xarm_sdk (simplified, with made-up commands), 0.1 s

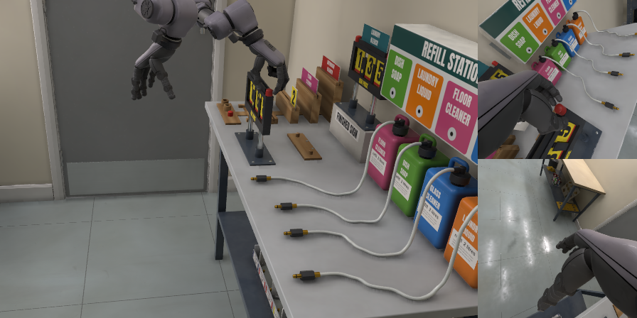R 522 16 1024, 22 9 -97, -74 -63 -23, 96, tips 15 -12 123, 26 105 124, 5 106 125, -16 106 122, -40 102 103. L 476 359 1010, 0 0 -100, -62 -79 0, 32, tips 15 -23 125, 23 -70 125, 5 -71 125, -11 -40 66, -27 -37 59. Base. Camera 1720 -200 1453, -83 32 -45, 33 94 6
right.set_servo_cartesian([522.3, 16.5, 1024.5, -166.8, -4.2, -50.7])
right.set_gripper_position(850)
right.move_thumb(15.0, -12.1, 123.1)
right.move_index(25.9, 105.4, 124.4)
right.move_middle(5.0, 106.3, 125.3)
right.move_ring(-16.1, 106.2, 121.7)
right.move_little(-39.7, 102.0, 103.2)
left.set_servo_cartesian([475.9, 359.3, 1010.0, -179.8, 0.0, -38.2])
left.set_gripper_position(286)
left.move_thumb(15.2, -23.2, 124.6)
left.move_index(22.6, -70.3, 125.4)
left.move_middle(5.0, -70.7, 125.2)
left.move_ring(-11.3, -40.0, 65.9)
left.move_little(-27.0, -37.5, 59.1)
base.move(0.0, 0.0, 0.0)

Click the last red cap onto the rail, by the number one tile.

left.set_servo_cartesian([473.0, 360.2, 1033.0, -179.8, 0.0, -37.9])
left.set_gripper_position(288)
left.move_thumb(14.4, -22.5, 124.3)
left.move_index(22.7, -70.3, 125.4)
left.move_middle(5.0, -71.4, 125.3)
left.move_ring(-11.4, -40.0, 66.0)
left.move_little(-27.3, -37.6, 59.0)
base.move(-0.1, 0.0, 0.0)
